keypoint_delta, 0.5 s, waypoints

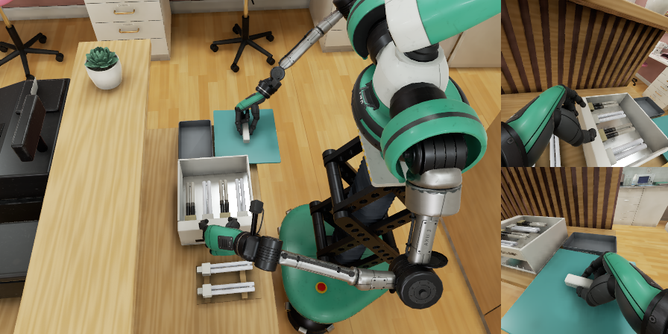R 7 1093 943, 0 78 -63, -100 -6 -7, 6, tips 15 34 124, 15 64 125, 7 45 62, -10 43 56, -22 42 51. L -66 960 519, -9 67 74, 99 1 11, 32, tips 15 -14 124, 15 -79 126, 6 -44 74, -10 -40 66, -22 -39 60. Base. Camera 1134, 2 81 59, 100 -2 0

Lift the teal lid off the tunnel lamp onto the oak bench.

R501514500504501501495500500t500497500i500502500m500500500r500499500l500500500 L500500500496500500505500501t500500500i500500500m500500500r500500500l500500500 B500500500
